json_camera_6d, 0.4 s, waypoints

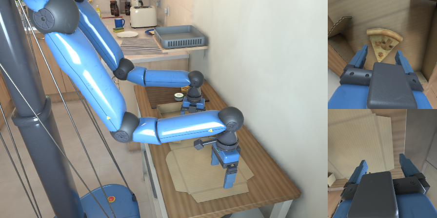R 196 217 829, 1 84 54, 23 53 -82, 94. L 135 61 1153, 1 84 55, -98 -11 19, 82. Base. Camera 717, -1 -84 -54
{"right": {"position": [0.196, 0.217, 0.829], "rotation": [0.973, -0.134, 0.186, 0.229, 0.528, -0.818], "gripper": 0.094}, "left": {"position": [0.135, 0.061, 1.153], "rotation": [-0.219, 0.534, -0.817, -0.976, -0.114, 0.186], "gripper": 0.082}, "base": [0.000, 0.000, 0.000]}

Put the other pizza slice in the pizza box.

{"right": {"position": [0.196, 0.217, 0.830], "rotation": [0.973, -0.135, 0.186, 0.229, 0.528, -0.818], "gripper": 0.094}, "left": {"position": [0.134, -0.013, 1.179], "rotation": [-0.212, 0.535, -0.818, -0.977, -0.108, 0.182], "gripper": 0.085}, "base": [0.000, 0.000, 0.000]}
